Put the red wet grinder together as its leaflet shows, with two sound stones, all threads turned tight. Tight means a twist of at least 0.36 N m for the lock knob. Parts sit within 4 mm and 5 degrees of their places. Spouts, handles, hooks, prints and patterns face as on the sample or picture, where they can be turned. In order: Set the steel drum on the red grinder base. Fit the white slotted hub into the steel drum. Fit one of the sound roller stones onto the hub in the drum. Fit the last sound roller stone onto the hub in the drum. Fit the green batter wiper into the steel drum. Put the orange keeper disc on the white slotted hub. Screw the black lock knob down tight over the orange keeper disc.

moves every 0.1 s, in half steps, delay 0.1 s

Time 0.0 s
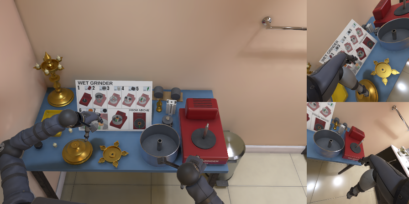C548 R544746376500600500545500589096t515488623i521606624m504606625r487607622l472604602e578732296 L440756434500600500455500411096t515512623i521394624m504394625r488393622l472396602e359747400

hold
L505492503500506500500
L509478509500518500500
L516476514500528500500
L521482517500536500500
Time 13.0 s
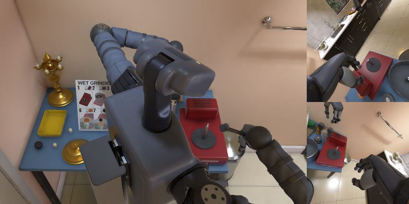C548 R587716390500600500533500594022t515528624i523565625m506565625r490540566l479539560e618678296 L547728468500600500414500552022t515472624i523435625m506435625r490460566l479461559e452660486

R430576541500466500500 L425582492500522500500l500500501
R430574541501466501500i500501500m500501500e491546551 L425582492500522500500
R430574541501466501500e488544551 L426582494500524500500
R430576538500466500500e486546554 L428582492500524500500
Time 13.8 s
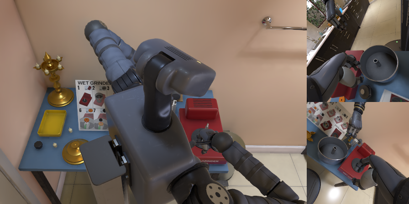C548 R557748407500600500483500599024t515527624i524566626m506566625r490540566l479539560e612697320 L516763464500600500435500576024t515473624i524434626m506434625r490460566l478461560e449658485

R430576541500468500500 L434578493501522501500
R432574539501468501500 L453564495501516501500
R430574538501466501500 L475548497500508500500
R433574538500468500500 L490524499
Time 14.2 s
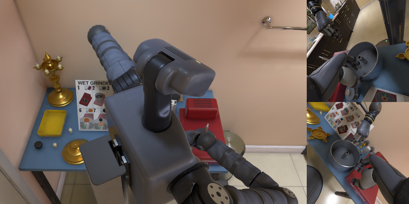C548 R542765416500600500460500591024t515527624i524566626m506566625r490540566l479539560e604705334 L505777463500600500444500583024t515473624i524434626m506434625r490460566l478461560e451664486

R438572536500470500500
R455560525501478501500
R474544514501488501500e480510525
R491524503e491504511
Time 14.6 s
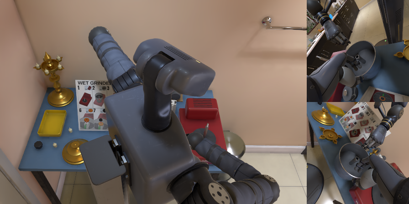C548 R532778422500600500445500584024t515527624i524566626m506566625r490540566l479539560e597708344 L505778463500600500445500583024t515473624i524434626m506434625r490460566l478461560e452664486

L501500499
hold
hold
hold
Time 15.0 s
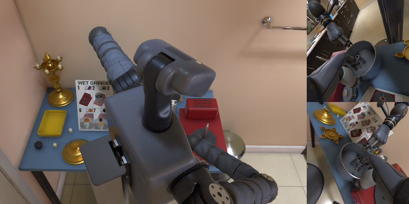C548 R532779422500600500445500583024t515527624i524566626m506566625r490540566l479539560e597709344 L505778463500600500445500583024t515473624i524434626m506434625r490460566l478461560e452665486

R501514501 L499512501
R501530501501500499500 L497528503
R500542500 L499540501
R500546500 L501544501
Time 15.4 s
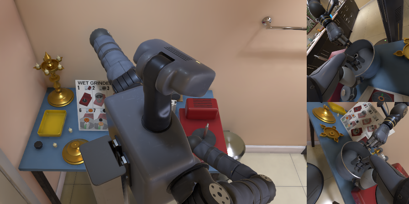C548 R532784422500600500445500583024t515527624i524566626m506566625r490540566l479539560e595711344 L504784464500600500445500583024t515473624i524434626m506434625r490460566l478461560e453668486

R501540501 L500538500
R501530501 L500528500
R500516500 L500514500
L501504499501502499500
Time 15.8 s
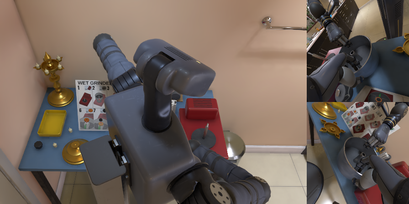C548 R532791422500600500445500583024t515527624i524566626m506566625r490540566l479539560e593714344 L505790464500600500445500583024t515473624i524434626m506434625r490460566l478461560e455674486

hold
hold
hold
Rt500505500i500494500m500495500 L500502500t500494500i500506500m500505500
R501502499
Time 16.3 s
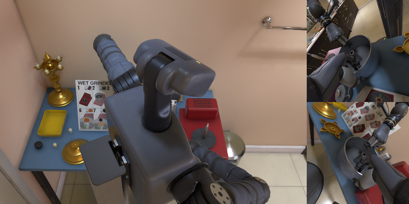C548 R532791422500600500445500583023t515528624i524566626m506566625r490540566l479539560e593714344 L505790464500600500445500584022t515472624i524435626m506434625r490460566l478461560e455674486

Rt500505500i500494500m500495500 Li500506500m500505500
Rt500505500i500494500m500495500 L500500500t500495500i500507500m500505500
Rt500504500i500494500m500495500 Lt500496500i500506500m500505500
Rt500505500i500494500m500495500 Lt500495500i500507500m500505500
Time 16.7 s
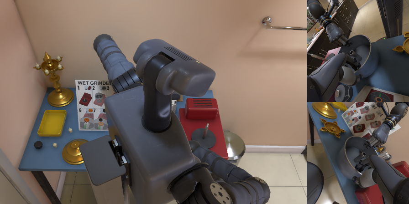C548 R533791422500600500445500583008t515535625i524557626m506558625r490540566l479539560e593714344 L505790464500600500445500584006t515464625i524444626m506442626r490460566l478461560e455674486

Rt500505500i500495500m500495500 Lt500495500i500502499m500505500
Rt500505500i500499499m500494500 Lt500495500m500505500
Rt500505500m500500499 Lt500495500i499501499m500501500
Rt500503500i499496499m500498499 Lt500492497i498507498m500505497l501500499
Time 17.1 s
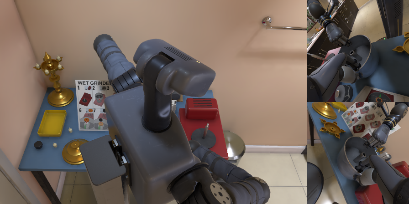C548 R532791422500600501445500583002t515539625i524556626m507556626r490540566l479539560e592714344 L505790464500600500445500584001t515461625i524444626m506444626r490460566l478461560e455674486

Rt501516493i497487496m499490495r500500499l500500499 Lt503476489i496516495m499513493r500499498l501500498
Rt504531483i495479491m498482490r500500497l501500497 Lt505463477i494523489m498521487r500500497l501500497
Rt506541474i493474487m497477486 Lt506460474i494524487m498522486r500500497
R501498499r500500497l501501497 L499498501t506460474i494525487m498522486r500500497l501500497
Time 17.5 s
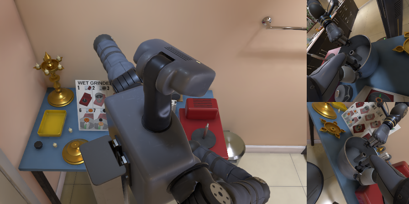C548 R532791422500600501445500584000t516541624i524554626m507554625r490540563l479539557e592714344 L505790464500600500445500584000t515459624i525446626m507446625r490460563l479461557e455674486

R500492497m497479487r500500497l501501497 L497490500t506460475i493524488r500500497
R500484497 L499482501r500500497l500500498
R499474499r500500497l500500498 L499474501r500500497l500500498
R501466499 L501468501
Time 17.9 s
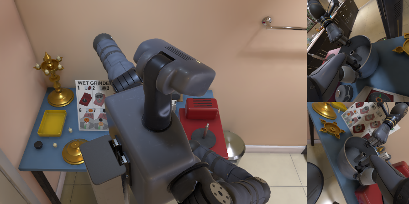C548 R532789422500600500445500584000t516541624i525554626m507554625r490540560l479540554e593713344 L505788464500600500445500584000t515458624i524446626m507446625r490460560l479461555e454672486

R503454497r500501497l500500498 L503454500r500499497l500499498
R504438499 L504438501
R508422500e530458507 L507424501
R511414497r499501499l500501499 L510414501r499499499l500499499
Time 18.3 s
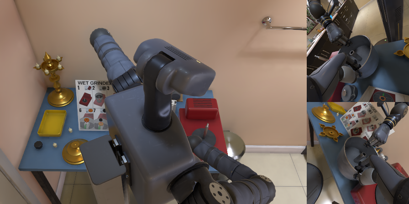C548 R533778423500600500445500584000t516541624i525554626m507554625r490541558l479540552e597708344 L506777464500600500445500584000t515458624i524446626m507446625r491459557l479460553e451664486

R516408499 L514410503
R516408499 L516408502
R518410499r500501499l500501499 L518408502r500499499l500499499e472450480
R521410499 L520410503
